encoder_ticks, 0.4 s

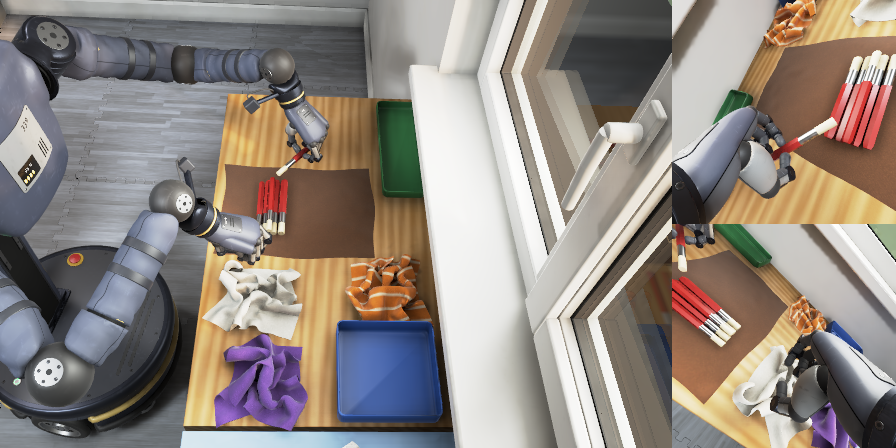R joints 74 34 -68 113 52 -86 54, 537 -68 852, -1 0 -100, 96 29 0, 13, tips 17 27 106, 18 67 108, 6 43 74, -10 40 66, -21 39 59. L joints 50 38 -31 93 56 -88 1, 599 246 806, -10 6 -99, -87 48 11, 2, tips 17 -34 107, 18 -58 107, 7 -44 64, -10 -43 57, -22 -41 52. Torso joints 532. Base. Camera 755 -698 1846, -4 59 -80, 99 14 5
2886,2436,1278,3328,2637,1074,2667,13,17,27,106,18,67,108,6,43,74,-10,40,66,-21,39,59,2614,2484,1695,3106,2688,1051,2055,2,17,-34,107,18,-58,107,7,-44,64,-10,-43,57,-22,-41,52,532,0,0,2048

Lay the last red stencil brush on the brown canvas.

2886,2436,1278,3328,2637,1074,2667,13,17,27,106,17,67,108,6,44,74,-10,40,66,-22,39,59,2630,2426,1653,3170,2574,964,2293,0,18,-37,105,19,-55,106,7,-44,64,-10,-42,57,-21,-41,53,532,0,0,2048
